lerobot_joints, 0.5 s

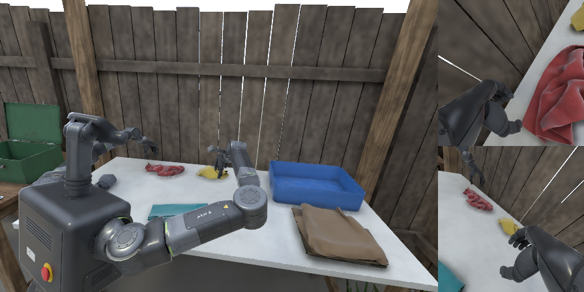R joints 120 46 -93 83 112 -56 -1, 625 -155 169, 0 23 -97, 76 63 14, 52, tips 15 14 125, 21 81 125, 4 80 125, -12 81 121, -28 82 110. L joints 104 45 -78 46 87 -60 -9, 729 434 74, 4 0 -100, -99 14 -4, 50, tips 15 -14 124, 21 -79 125, 4 -80 125, -13 -80 122, -28 -82 109. Torso joints 145. Base. Camera -157 -593 641, 82 46 -35, 50 -86 4
{"right_j1.pos": 120.0, "right_j2.pos": 45.6, "right_j3.pos": -92.5, "right_j4.pos": 82.8, "right_j5.pos": 111.8, "right_j6.pos": -56.0, "right_j7.pos": -1.2, "right_grip.pos": 54, "right_thumb_x.pos": 14.9, "right_thumb_y.pos": 13.7, "right_thumb_z.pos": 124.7, "right_index_x.pos": 21.0, "right_index_y.pos": 80.6, "right_index_z.pos": 125.2, "right_middle_x.pos": 4.2, "right_middle_y.pos": 80.0, "right_middle_z.pos": 125.3, "right_ring_x.pos": -12.3, "right_ring_y.pos": 80.7, "right_ring_z.pos": 121.3, "right_little_x.pos": -27.5, "right_little_y.pos": 82.5, "right_little_z.pos": 109.6, "left_j1.pos": 103.9, "left_j2.pos": 45.4, "left_j3.pos": -77.9, "left_j4.pos": 45.8, "left_j5.pos": 87.3, "left_j6.pos": -60.5, "left_j7.pos": -9.2, "left_grip.pos": 53, "left_thumb_x.pos": 15.2, "left_thumb_y.pos": -14.2, "left_thumb_z.pos": 124.1, "left_index_x.pos": 21.1, "left_index_y.pos": -79.3, "left_index_z.pos": 125.3, "left_middle_x.pos": 4.0, "left_middle_y.pos": -79.8, "left_middle_z.pos": 125.1, "left_ring_x.pos": -12.9, "left_ring_y.pos": -79.9, "left_ring_z.pos": 122.0, "left_little_x.pos": -27.8, "left_little_y.pos": -81.9, "left_little_z.pos": 109.4, "t1.pos": 145.1, "forward.pos": 0.0, "left.pos": 0.0, "turn_left.pos": 0.0}

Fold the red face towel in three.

{"right_j1.pos": 119.9, "right_j2.pos": 45.6, "right_j3.pos": -92.5, "right_j4.pos": 82.8, "right_j5.pos": 111.8, "right_j6.pos": -56.0, "right_j7.pos": -1.2, "right_grip.pos": 54, "right_thumb_x.pos": 15.0, "right_thumb_y.pos": 13.6, "right_thumb_z.pos": 124.8, "right_index_x.pos": 20.9, "right_index_y.pos": 80.6, "right_index_z.pos": 125.9, "right_middle_x.pos": 4.3, "right_middle_y.pos": 80.1, "right_middle_z.pos": 125.2, "right_ring_x.pos": -12.2, "right_ring_y.pos": 81.3, "right_ring_z.pos": 121.3, "right_little_x.pos": -27.5, "right_little_y.pos": 82.7, "right_little_z.pos": 109.6, "left_j1.pos": 102.4, "left_j2.pos": 45.2, "left_j3.pos": -77.7, "left_j4.pos": 46.1, "left_j5.pos": 86.9, "left_j6.pos": -59.0, "left_j7.pos": -8.8, "left_grip.pos": 52, "left_thumb_x.pos": 15.1, "left_thumb_y.pos": -14.1, "left_thumb_z.pos": 124.1, "left_index_x.pos": 22.0, "left_index_y.pos": -79.8, "left_index_z.pos": 125.5, "left_middle_x.pos": 4.1, "left_middle_y.pos": -80.0, "left_middle_z.pos": 125.4, "left_ring_x.pos": -12.9, "left_ring_y.pos": -79.8, "left_ring_z.pos": 122.0, "left_little_x.pos": -27.7, "left_little_y.pos": -81.8, "left_little_z.pos": 109.4, "t1.pos": 145.1, "forward.pos": 0.0, "left.pos": 0.0, "turn_left.pos": 0.0}
